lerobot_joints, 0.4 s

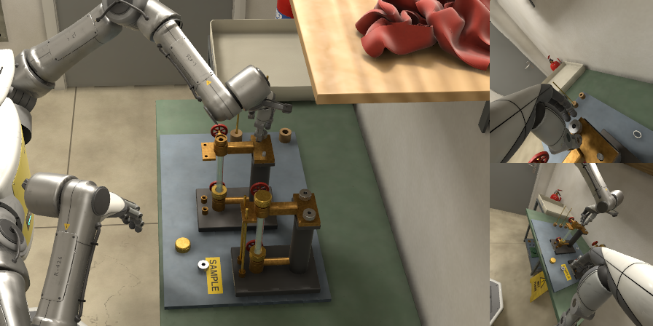R joints 44 89 14 131 -63 93 -153, 313 -261 297, 0 0 -100, 79 61 0, 104, tips 9 -10 133, 25 112 135, 7 113 135, -11 113 131. L joints 129 32 -112 84 109 -94 132, 685 73 263, 1 -1 -100, -36 -93 1, 33, tips 14 -26 134, 25 -75 135, 7 -75 135, -11 -44 71. Torso joints 627. Base. Camera 385 -1308 1472, 14 72 -68, 99 -14 5
{"right_j1.pos": 43.8, "right_j2.pos": 89.3, "right_j3.pos": 14.2, "right_j4.pos": 131.5, "right_j5.pos": -63.0, "right_j6.pos": 92.8, "right_j7.pos": -152.8, "right_grip.pos": 100, "right_thumb_x.pos": 8.8, "right_thumb_y.pos": -10.0, "right_thumb_z.pos": 133.1, "right_index_x.pos": 24.9, "right_index_y.pos": 112.3, "right_index_z.pos": 134.9, "right_middle_x.pos": 6.5, "right_middle_y.pos": 112.7, "right_middle_z.pos": 135.3, "right_ring_x.pos": -11.4, "right_ring_y.pos": 113.1, "right_ring_z.pos": 131.3, "left_j1.pos": 129.1, "left_j2.pos": 31.6, "left_j3.pos": -111.7, "left_j4.pos": 84.2, "left_j5.pos": 108.7, "left_j6.pos": -93.9, "left_j7.pos": 131.9, "left_grip.pos": 32, "left_thumb_x.pos": 14.4, "left_thumb_y.pos": -25.7, "left_thumb_z.pos": 134.5, "left_index_x.pos": 25.4, "left_index_y.pos": -75.1, "left_index_z.pos": 135.4, "left_middle_x.pos": 6.7, "left_middle_y.pos": -75.0, "left_middle_z.pos": 135.3, "left_ring_x.pos": -10.7, "left_ring_y.pos": -43.6, "left_ring_z.pos": 71.3, "t1.pos": 627.2, "forward.pos": 0.0, "left.pos": 0.0, "turn_left.pos": 0.0}

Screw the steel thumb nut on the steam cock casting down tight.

{"right_j1.pos": 43.8, "right_j2.pos": 89.2, "right_j3.pos": 14.4, "right_j4.pos": 131.5, "right_j5.pos": -63.0, "right_j6.pos": 92.8, "right_j7.pos": -152.7, "right_grip.pos": 100, "right_thumb_x.pos": 8.8, "right_thumb_y.pos": -9.9, "right_thumb_z.pos": 133.1, "right_index_x.pos": 24.9, "right_index_y.pos": 112.2, "right_index_z.pos": 134.9, "right_middle_x.pos": 6.5, "right_middle_y.pos": 112.7, "right_middle_z.pos": 135.4, "right_ring_x.pos": -11.4, "right_ring_y.pos": 113.1, "right_ring_z.pos": 131.4, "left_j1.pos": 128.2, "left_j2.pos": 29.0, "left_j3.pos": -112.0, "left_j4.pos": 79.7, "left_j5.pos": 112.0, "left_j6.pos": -97.8, "left_j7.pos": 136.1, "left_grip.pos": 32, "left_thumb_x.pos": 14.9, "left_thumb_y.pos": -25.7, "left_thumb_z.pos": 134.5, "left_index_x.pos": 25.6, "left_index_y.pos": -75.7, "left_index_z.pos": 135.5, "left_middle_x.pos": 6.7, "left_middle_y.pos": -74.9, "left_middle_z.pos": 135.3, "left_ring_x.pos": -10.6, "left_ring_y.pos": -43.6, "left_ring_z.pos": 70.5, "t1.pos": 627.2, "forward.pos": -0.1, "left.pos": -0.1, "turn_left.pos": 0.0}
